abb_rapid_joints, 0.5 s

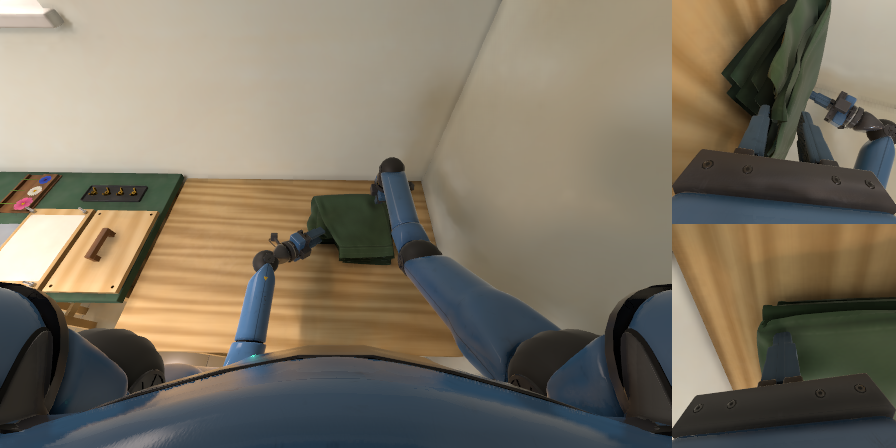R joints -4 37 56 0 -81 -91, 692 -171 888, 21 2 -98, -97 -8 -21, 0. L joints -1 -8 97 -120 49 20, 524 64 898, 64 -66 -39, 27 -28 92, 37. Torso joints 726. Base. Head 0 57. Camera 98 1 1639, 54 0 -84, 0 -100 0
T_ROB_R: MoveAbsJ [-4.2,37.3,56.1,0.1,-81.2,-90.7], vmax, fine, tool0;
T_ROB_R: g_MoveTo 0.0;
T_ROB_L: MoveAbsJ [-1.0,-8.3,97.4,-120.4,48.6,20.2], vmax, fine, tool0;
T_ROB_L: g_MoveTo 36.9;
Set_torso [726.5];
Set_base [0.0,0.0,0.0];
Set_head [0.1,57.4];

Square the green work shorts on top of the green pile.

T_ROB_R: MoveAbsJ [-4.2,37.4,55.4,0.1,-81.0,-90.7], vmax, fine, tool0;
T_ROB_L: MoveAbsJ [-0.8,-8.5,97.1,-119.2,48.4,18.9], vmax, fine, tool0;
T_ROB_L: g_MoveTo 20.2;
Set_base [0.1,0.0,0.0];
